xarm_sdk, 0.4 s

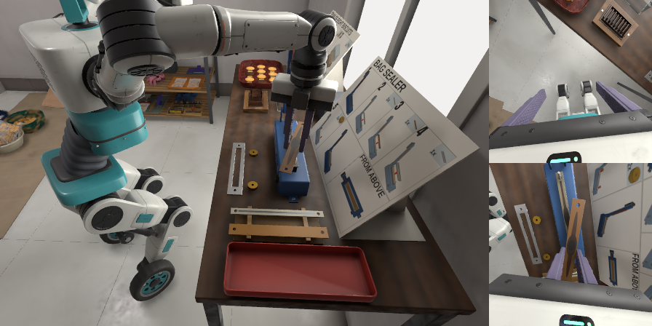R 317 -581 124, 1 1 -100, 46 -89 0, 27. L 373 6 210, 0 0 -100, 0 -100 0, 128. Base. Camera -115 -870 504, 51 55 -66, 74 -67 1
right.set_servo_cartesian([317.1, -580.6, 123.5, -180.0, -0.7, 27.5])
right.set_gripper_position(177)
left.set_servo_cartesian([372.8, 6.0, 210.0, 179.9, 0.1, 0.0])
left.set_gripper_position(850)
base.move(0.0, 0.0, 0.0)

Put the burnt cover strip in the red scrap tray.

right.set_servo_cartesian([252.9, -637.5, 120.7, -180.0, -0.1, 4.9])
right.set_gripper_position(108)
left.set_servo_cartesian([372.8, 6.1, 210.0, 180.0, 0.0, 0.0])
base.move(-0.1, 0.0, 0.0)
